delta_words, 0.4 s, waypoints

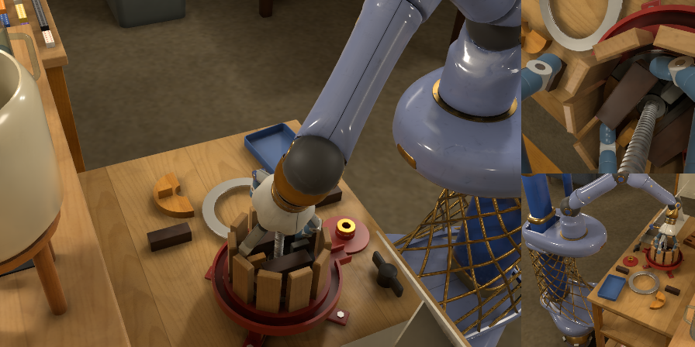R 31 708 653, -18 89 42, 36 46 -81, 88, tips 0 -55 147, 43 25 146, -45 26 146. Base. Camera 843, 2 68 74, 100 -3 0

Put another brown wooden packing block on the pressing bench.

R up 22 tipaway 0 close 15i494499499m506500500 B500500500
